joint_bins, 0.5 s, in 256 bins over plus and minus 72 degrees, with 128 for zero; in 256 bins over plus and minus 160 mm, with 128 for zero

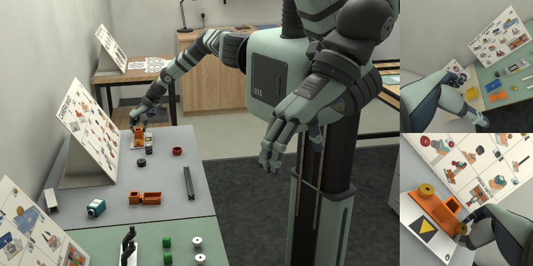R joints 97 106 39 70 9 -14 -89, 255 -692 30, 1 0 -100, 93 -37 1, 17, tips 14 18 104, 13 58 105, 5 37 61, -8 35 53. L joints 154 -10 -77 113 -72 -22 -13, 397 396 442, 0 0 -100, -100 0 0, 81, tips 13 10 103, 18 -89 104, 3 -89 105, -11 -90 102. Torso joints 821. Base. Camera 750 774 710, -43 -80 -42, -87 49 -3

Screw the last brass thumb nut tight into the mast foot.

128 128 128 128 128 128 128 1 122 139 128 135 117 127 128 128 128 128 128 128 128 128 128 128 128 128 128 255 128 128 128 128 128 128 128 128 128 128 128 128 128 128 128 128
